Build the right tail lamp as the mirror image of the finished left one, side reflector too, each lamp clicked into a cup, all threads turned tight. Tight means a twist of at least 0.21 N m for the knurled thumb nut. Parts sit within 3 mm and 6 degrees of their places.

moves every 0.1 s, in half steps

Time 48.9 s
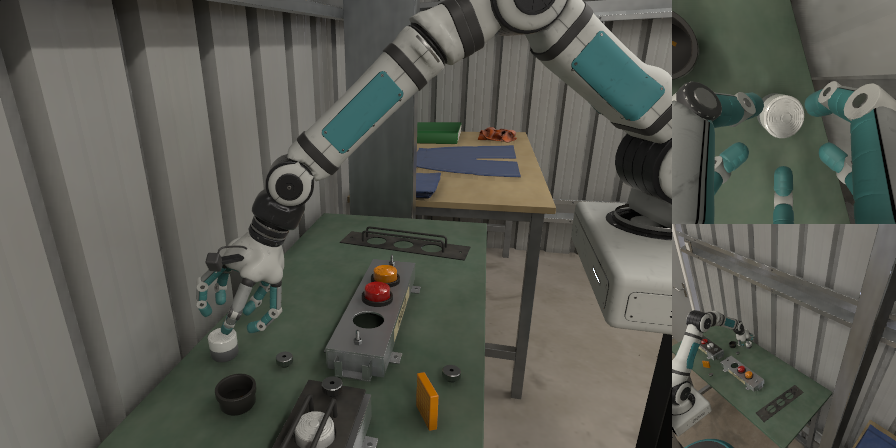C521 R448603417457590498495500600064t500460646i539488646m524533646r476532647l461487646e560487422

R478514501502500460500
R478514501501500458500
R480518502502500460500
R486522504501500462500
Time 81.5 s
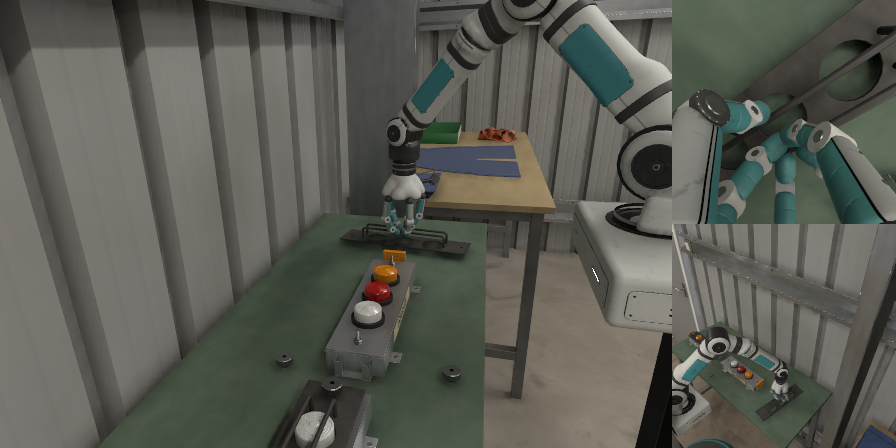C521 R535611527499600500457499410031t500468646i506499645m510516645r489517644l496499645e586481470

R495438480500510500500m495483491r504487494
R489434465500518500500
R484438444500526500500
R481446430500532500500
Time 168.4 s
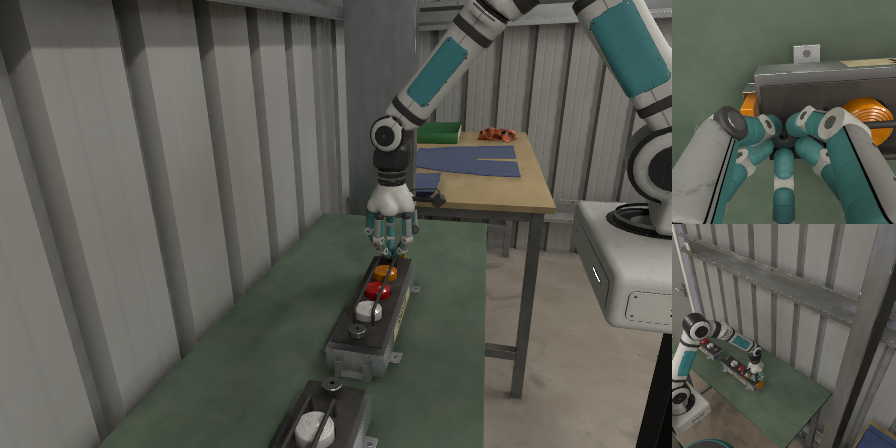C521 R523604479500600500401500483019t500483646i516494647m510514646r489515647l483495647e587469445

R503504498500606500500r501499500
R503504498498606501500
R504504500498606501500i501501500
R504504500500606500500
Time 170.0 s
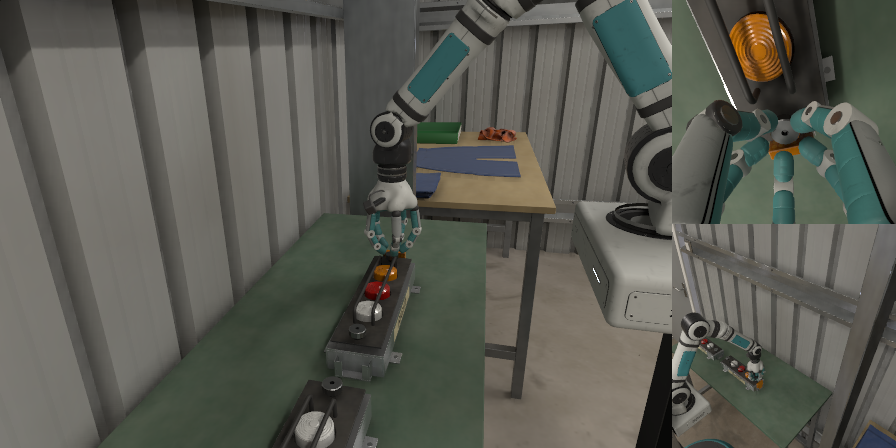C521 R523602479500600500484500599027t500478647i521493647m513518647r488517646l479493647e588469445

R503498501500396500500
R503498501500396500500
R500500500500396500500
R503500501500396500500
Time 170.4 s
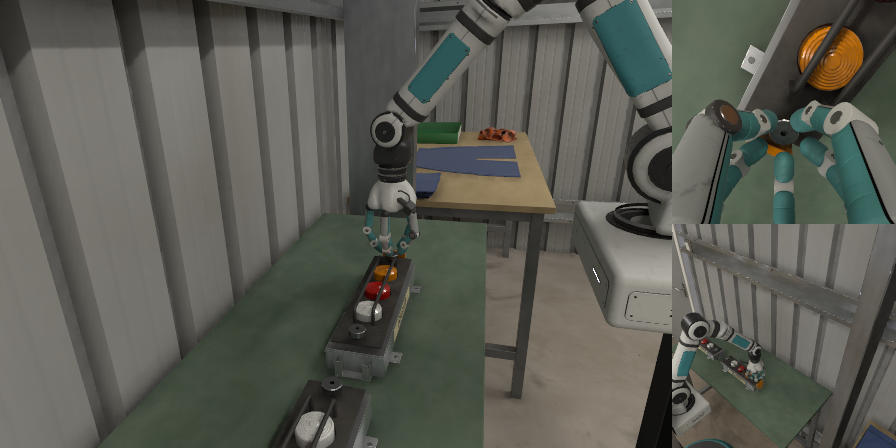C521 R523602479500600500419500558028t500478647i522493647m513518647r487518646l478493647e588469445

R503500501500396500500
R503500501500396500500
R503498501500396500500
R502498499500396500500
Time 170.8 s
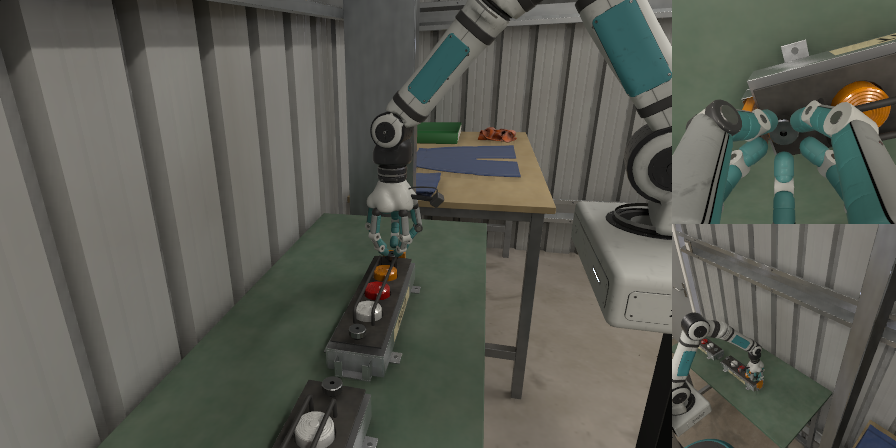C521 R523602479500600500401500483028t500478647i522493647m513518647r487518646l478493647e588469445

R502500499500396500500
R503500501500396500500
R501498502500396500500
R501498502498394501500
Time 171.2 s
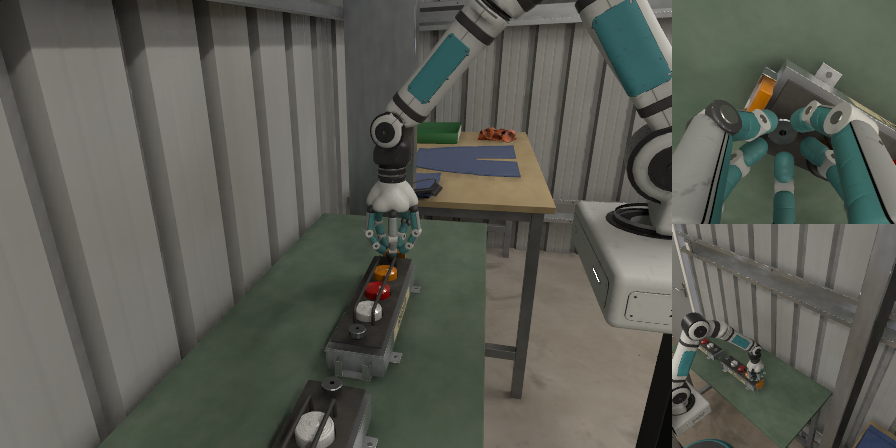C521 R523602479500600500442500418028t500478647i522493647m513518647r487518646l478493647e588469445

R503500501498394501500
R503500501501396502500
R502500499501396502500
R502498499500406500500
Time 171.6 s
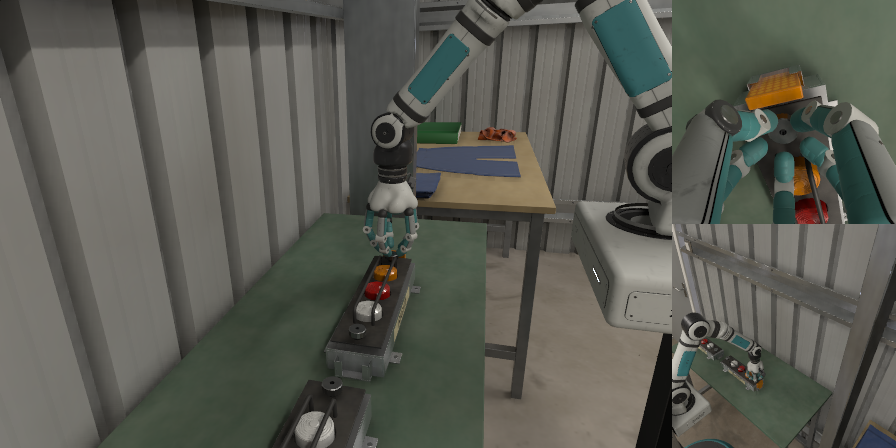C521 R523603478500600500517500401028t500478647i522493647m513518647r487518646l478493647e588469445

R503498501500444500500
hold
R503498501500498500500
hold
R502500499
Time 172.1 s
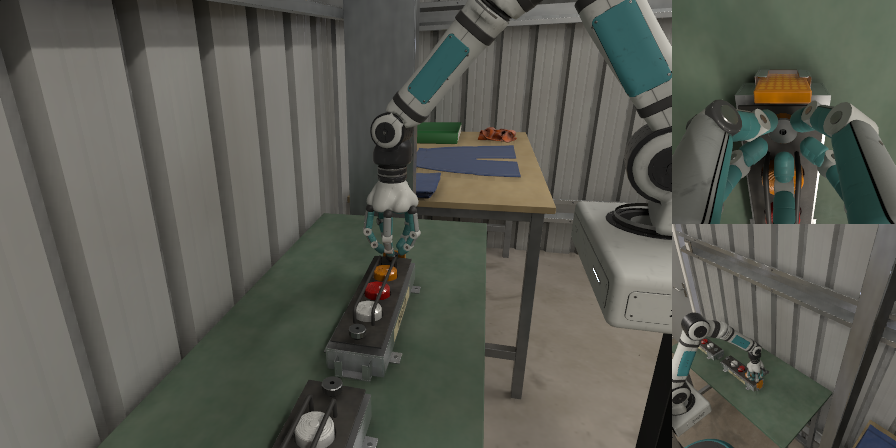C521 R523602479500600500532500405028t500478647i522493647m513518647r487518646l478493647e588469445

R503506501
R503510501
R503508501
R502504499
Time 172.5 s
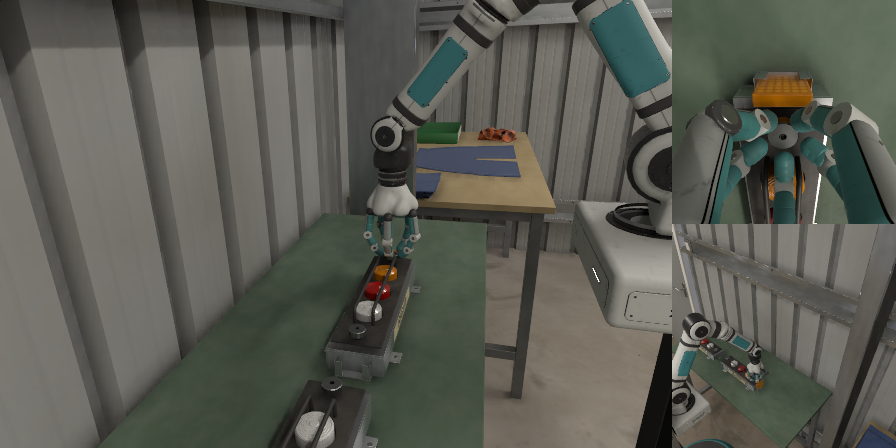C521 R523604479500600500532500405028t500478647i522493647m513518647r487518646l478493647e587469445

hold
hold
Rt500502500i497501500m498498500r501499500l502501500
Rt500505500i495502500m497496500r503496500l505502500
R501500502i494502500m497496500l505502500
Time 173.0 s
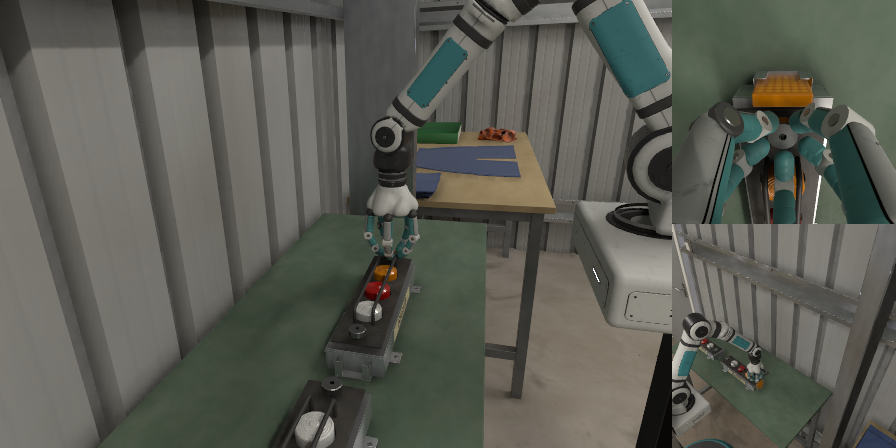C521 R523605479500600500532500405024t500480647i520494648m512516647r489516647l481494647e587469445

Rt500499500i499500499m497495500r503496500l506502500
Rt500499500m497495500r500499500l501500500
Rt500507497i489503495m495493495r505493495l509502495
Rr505493495
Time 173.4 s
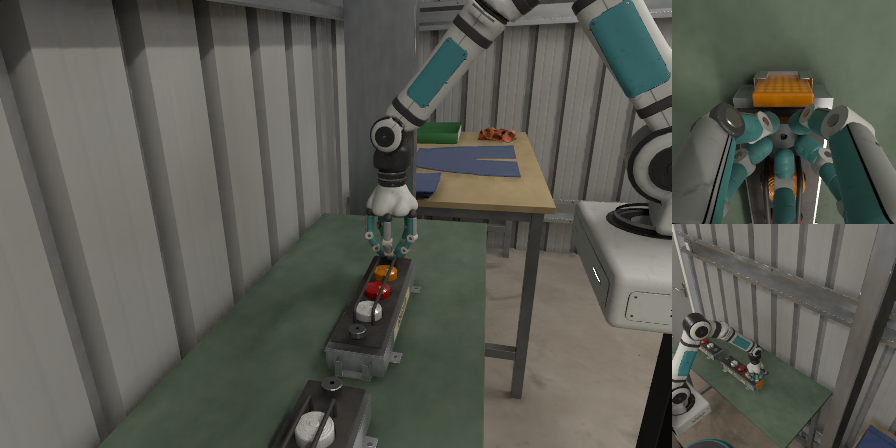C521 R523604478500600500532500405021t500480647i519494647m510514648r490514647l482494647e587470445

Rm495494495l509503495
Rr503495497
Rr503496498l506502497
R503506501
R503508501t500502499i490503495m496495497r504495497l507502496
Rt500503498i489503494m496494496r505494496l509502495
Rt500504498i488503493m495493495r505493495l510503495
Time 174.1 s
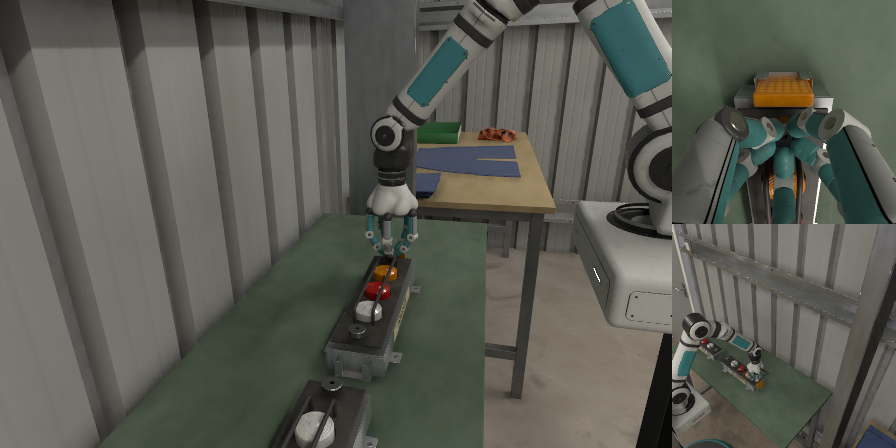C521 R523604479500600500532500405013t500486644i516495646m508512645r491512645l485495645e587469445

Ri488503493m494492494r506492494l511503494
Rt500505497i487504493m493491494r507491494l512504493
Rt500506496i486504492m493490493r508490493l513504492
R502508499500508500500t500507496i485504491m492489492r508489492l514504491
R502508499500538500500t500508496i484505491m491488492r509488492l515505491
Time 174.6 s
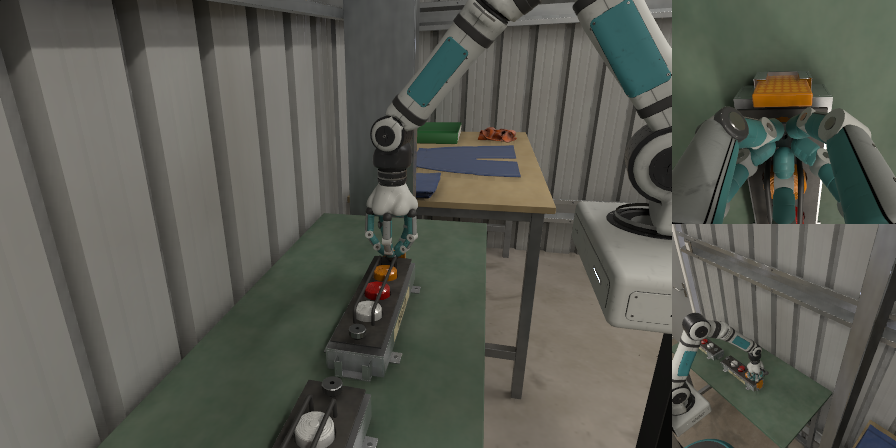C521 R523604479500600500526500404013t500486644i515495646m509512645r491512645l485495645e587469445

R503508501500568500500t500509495i482505490m491487491r510487491l516505490
R503508501500580500500i481506489m490486490r510486490l518505489
R503508501500584500500t500510494i480506488m489485489r511485489l519506488
R503508501500584500500t500511493i479506487m489484488r512484488l520506487
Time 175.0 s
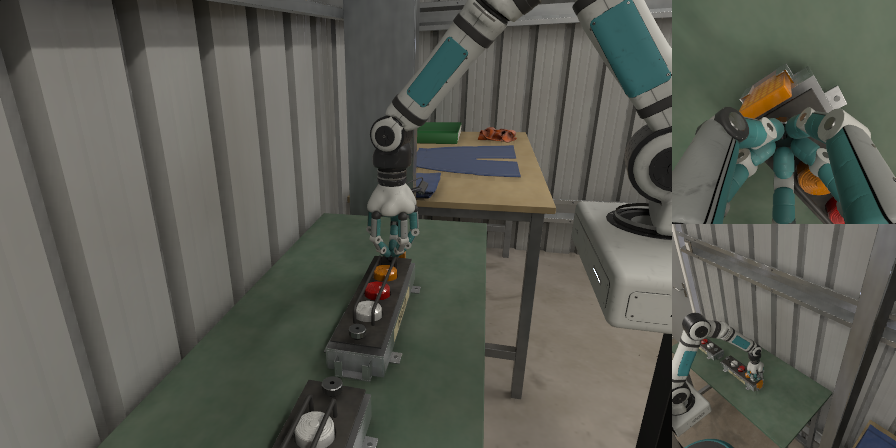C521 R523604479500600500468500405013t500486645i515495646m508511645r491512645l485495646e587469445

R504508500500584500500t500512493i478507486m488484487r512483487l521507486
R504508500498584501500t500513492i477507485m487483486r513483486l522507485
R504508500498584501500i476508484m487482485r514482485l523507484
R504508500500584500500t500514491i475508483m486481484r514481484l524508483
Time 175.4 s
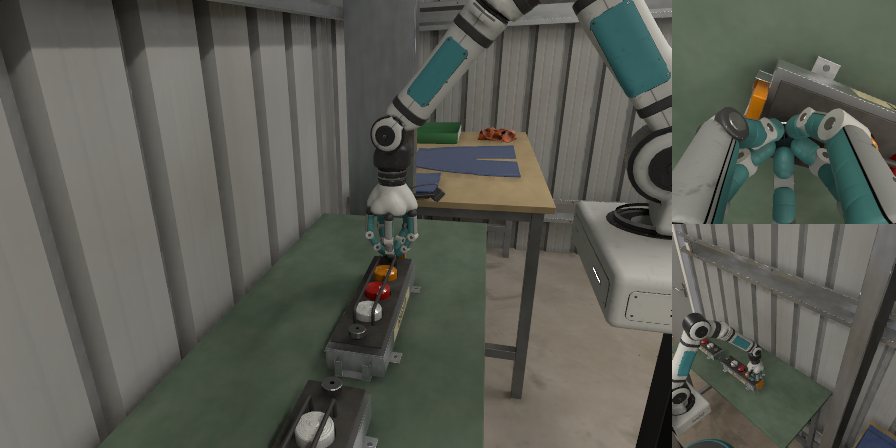C521 R523604479500600500419500442013t500486644i515495646m508511645r491512645l485495645e587469445

R504508500500584500500t500515490i474508482m486480483r515480483
R504508500500584500500t500516490i473508481m485479482r515479482l526508482
R504508500499584498500t500516489i472509480m484479481r516478481l527508480
R503508498499584498500t500517488i471509479m484478480r516478480l528509479
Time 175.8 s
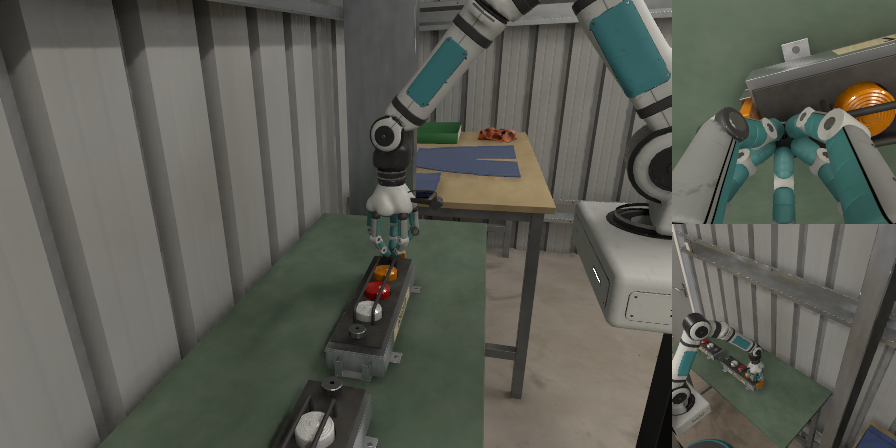C521 R523604479500600500400500492013t500486644i515495646m509511645r491512645l485495646e587470445

R505508497500576500500t500518488i471510478m483477479r517477479
R505508497500546500500t500519487i470510477m483477478r517476478l529509477
R505508497500518500500i469510476m482476477r518475477l530509476
Rt500520486i468511475m481475476r518474476l531509475
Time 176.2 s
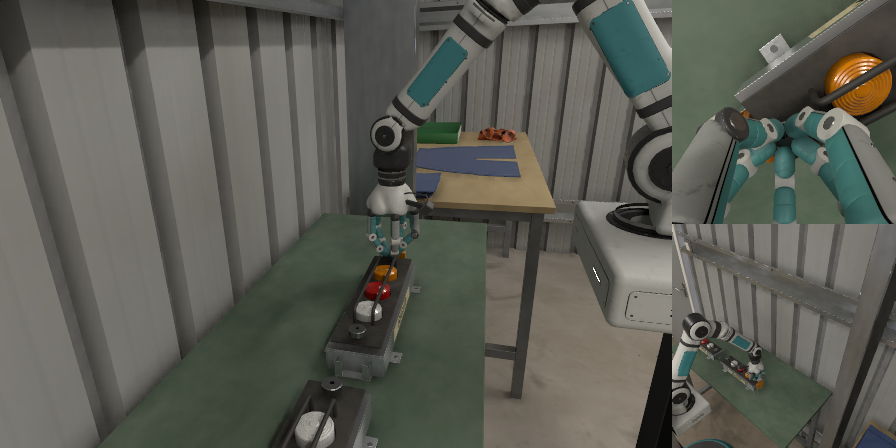C521 R523604479500600500404500527012t500486644i515494646m509511645r492512645l485496646e587469445

Ri467512474m480475475r518474475l532509474
R505508497500506500500t500521485i467512473m480474474r519473474l533509473
R505508497499526498500t500522484i466512471m479473472r519472473l534510472
R505508497499548498500i465513470m479473471r519472472l535510471
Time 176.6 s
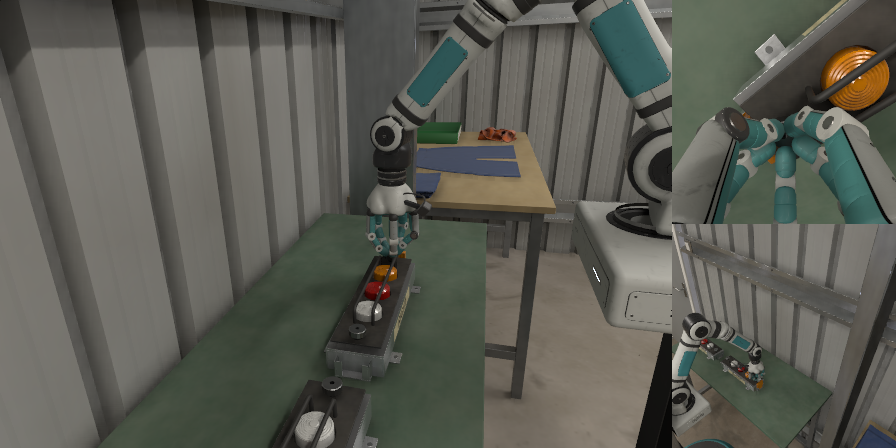C521 R523604479500600500408500539012t500486644i515493646m510510645r493512645l484497646e587469445

R505508497500556500500t500523483i464513469m477472470r519471471l536509470
R505508497500552500500t500524482i464514468m477472469r520470469l537510468
R505508497499532498500i463514466m476471467r520470468l537510467
Rt500525481i462514465r520469467l538510466
